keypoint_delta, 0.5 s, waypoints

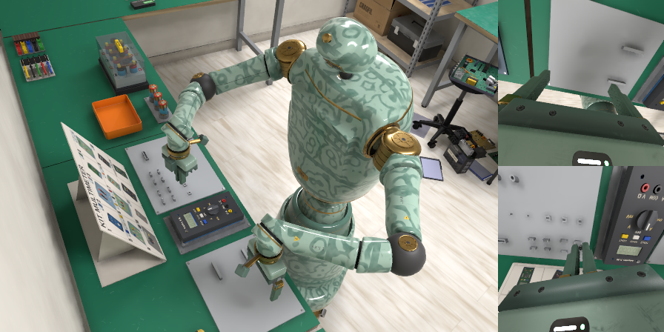R -135 1047 894, 0 100 1, 74 0 -67, 7. L 117 1026 549, 0 100 0, -48 0 88, 110. Base. Camera 1953, 6 73 68, 100 -8 0

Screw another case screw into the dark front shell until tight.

R500508417499500477499499517 L500500500500500500500500500 B500500500
